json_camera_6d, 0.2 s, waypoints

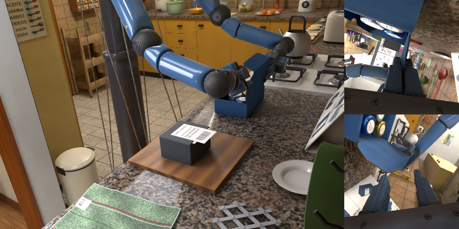R 242 -129 1040, 53 -20 83, -43 -90 5, 44. L 366 -150 1246, -57 68 -47, 81 35 -48, 8. Base. Camera 542, -8 -90 -43
{"right": {"position": [0.242, -0.129, 1.040], "rotation": [-0.733, 0.382, 0.562, -0.431, -0.901, 0.051], "gripper": 0.044}, "left": {"position": [0.366, -0.150, 1.246], "rotation": [0.163, 0.649, 0.743, 0.806, 0.347, -0.479], "gripper": 0.008}, "base": [0.000, 0.000, 0.000]}

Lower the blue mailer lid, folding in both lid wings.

{"right": {"position": [0.251, -0.111, 1.030], "rotation": [-0.600, 0.639, 0.482, -0.589, -0.760, 0.274], "gripper": 0.044}, "left": {"position": [0.366, -0.150, 1.245], "rotation": [0.163, 0.646, 0.746, 0.809, 0.344, -0.476], "gripper": 0.000}, "base": [0.000, 0.000, 0.000]}
